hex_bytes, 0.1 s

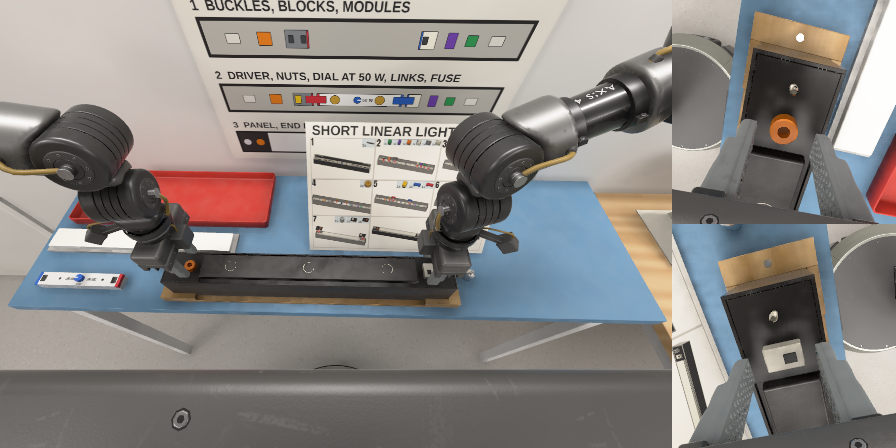R 189 536 244, 0 100 0, -3 0 -100, 48. L -300 534 256, 0 100 0, 2 0 100, 42. Base. Head 0 57. Camera 1499, 0 84 54, 100 0 0

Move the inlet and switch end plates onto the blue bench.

7FD80283580080080090B7FC7FE83980080780C9E5800800800800800
